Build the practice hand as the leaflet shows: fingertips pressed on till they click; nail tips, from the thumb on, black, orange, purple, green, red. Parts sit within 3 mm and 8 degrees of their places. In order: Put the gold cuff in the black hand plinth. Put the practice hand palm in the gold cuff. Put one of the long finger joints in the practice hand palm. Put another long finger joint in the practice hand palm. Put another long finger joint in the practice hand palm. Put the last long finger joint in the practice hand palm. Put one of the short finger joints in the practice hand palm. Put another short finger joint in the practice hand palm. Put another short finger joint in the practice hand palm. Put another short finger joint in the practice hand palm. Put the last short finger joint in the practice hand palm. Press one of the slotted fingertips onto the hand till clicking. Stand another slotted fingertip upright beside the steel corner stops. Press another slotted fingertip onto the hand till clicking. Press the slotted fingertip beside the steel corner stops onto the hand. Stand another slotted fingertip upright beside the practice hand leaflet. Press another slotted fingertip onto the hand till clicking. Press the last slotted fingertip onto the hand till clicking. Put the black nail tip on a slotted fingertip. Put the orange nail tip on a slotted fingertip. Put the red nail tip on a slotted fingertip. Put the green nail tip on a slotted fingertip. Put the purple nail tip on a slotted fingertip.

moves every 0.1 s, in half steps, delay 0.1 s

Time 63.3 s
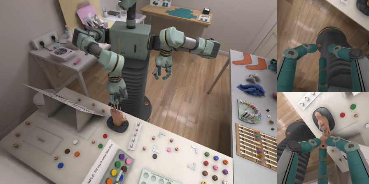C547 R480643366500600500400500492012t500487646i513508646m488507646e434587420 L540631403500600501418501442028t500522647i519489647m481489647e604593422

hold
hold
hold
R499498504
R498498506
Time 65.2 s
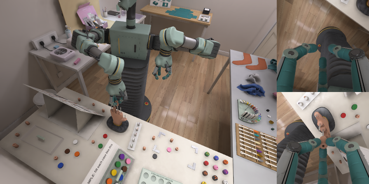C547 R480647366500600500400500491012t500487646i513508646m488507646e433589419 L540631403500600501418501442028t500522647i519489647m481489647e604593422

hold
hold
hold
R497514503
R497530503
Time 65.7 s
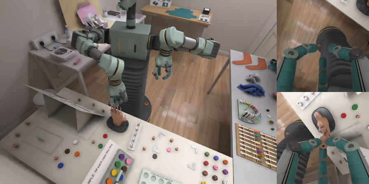C547 R480649366500600500400500491012t500487646i513508646m488507646e432589419 L540630403500600501418501442028t500522647i519489647m481489647e604593422

R497546503
R497552503
R497550503
R497542503t500505498i491496496m509496496
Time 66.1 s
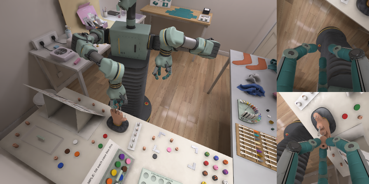C547 R480655366500600500400500491012t500487646i513508646m488507646e431593418 L540630403500600501418501442028t500522647i519489647m481489647e604593422

R499526504t500502499i497499499m503499499
Rt500499500i501500500m499500500
Rt500498500i502501500m498501500
Rt500497500i502502500m497502500
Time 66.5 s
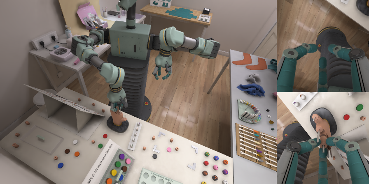C547 R480660366500600500400500491014t500486646i515508647m488507646e430596417 L540630403500600501418501442028t500522647i519489647m481489647e604593422

R497502503i502502500
Rm496502501
Ri500500499m495502502
R497496503m495503502 L497500500
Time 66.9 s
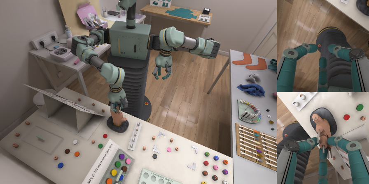C547 R480661366500600500400500491018t500483646i517510647m488508645e430596417 L540630403500600501418501442028t500522647i519489647m481489647e604593422

R497482503i499499500m495503503 L496510489500498500500
R497462503m494503502 L497526473
R495440509t500499500m497502501 L495548451500494500500
R487426518t500498500m500500499 L495568429500490500500
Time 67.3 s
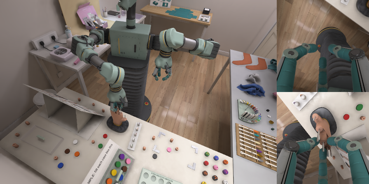C547 R480659366500600500400500491021t500483646i516509646m483510647e431595417 L540632401500600501419501442028t500522647i519489647m481489647e603594421

R468424544500498500500 L494582413498484499500
R447426571500496500500i501500500 L493590404498482499500
R429434595501494498500 L493594401497480500500
R417440608501494498500 L493596401497478500500
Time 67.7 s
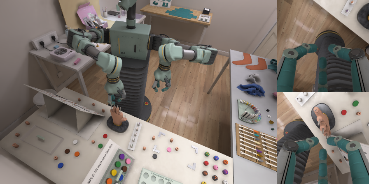C547 R476647371500600500400500490022t500481646i516509646m483510646e425587421 L540645388500600501423501436028t500522647i519489647m481489647e601601417

R415446614503494500500 L493596401497478500500
R416448615502494501500 L494596400497478500500
R419452612502494501500 L495596398497476500500
R421454606502494501500 L495596398499476502500
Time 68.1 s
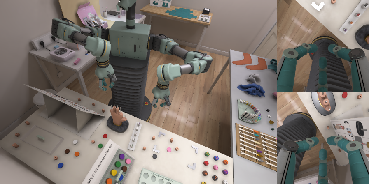C547 R463638389500600500401500487023t500481646i517509646m483510646e406579431 L539661371500600501432501427028t500522647i519489647m481489647e596610411

R434462589 L494598400500478500500
R451472566 L493598401498480499500
R472482539 L493598407497482500500
L495594417497484500500
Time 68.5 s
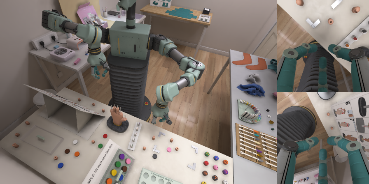C547 R451632403500600500401500484023t500481646i517509646m483510646e392575441 L538677354500600501442501419028t500522647i519489647m481489647e586619405

L497580439497488500500
L497562463
L499536483
hold
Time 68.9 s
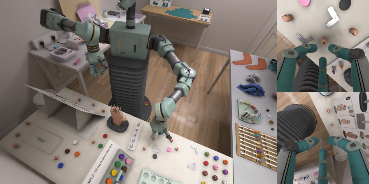C547 R450631405500600500401500484023t500481646i517509646m483510646e390574443 L538692343500600501448501415028t500522647i519489647m481489647e577627401

R499498504
hold
hold
hold
hold
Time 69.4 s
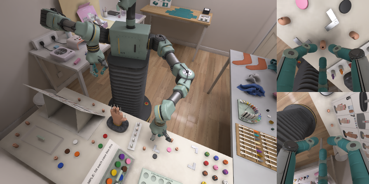C547 R450631405500600500401500484023t500481646i517509646m483510646e390574443 L537694342500600500448500415028t500522647i519489647m481489647e576629401

hold
R502498501
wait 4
L496508507
L496520510
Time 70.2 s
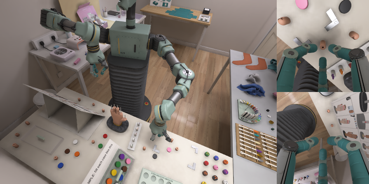C547 R450631405500600500401500484023t500481646i517509646m483510646e390574443 L537694342500600500448500415028t500522647i519489647m481489647e576628401

L496532510
L499536507
L499532504
L499528504
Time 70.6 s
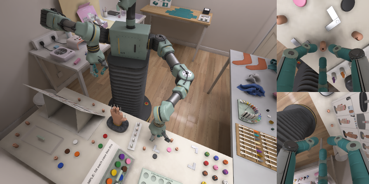C547 R450631405500600500401500484023t500481646i517509646m483510646e391574443 L537698343500600500448500415028t500522647i519489647m481489647e576631401

L497518503
L499512504
hold
hold
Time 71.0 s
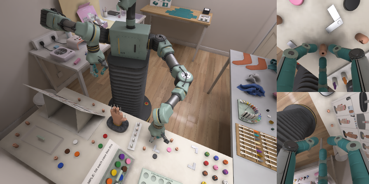C547 R450631405500600500401500484023t500481646i517509646m483510646e391574443 L537703343500600500448500415028t500522647i519489647m481489647e576634401

L499498502
Lt500495500i496502500m504502500
Li495503500m504503500
Lt500494500i495503500m505503500
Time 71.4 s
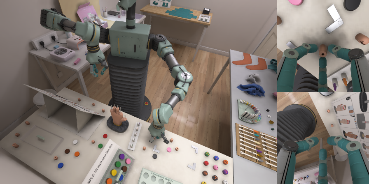C547 R450631405500600500401500484023t500481646i517509646m483510646e391574443 L537703343500600500448500415024t500520647i518490647m483490647e575634401

Lt500494500i495503500m505503500
Lt500495500i495503500m505503500
Lt500499500i495503500m503502500
Lt500497498i495503497m505503497
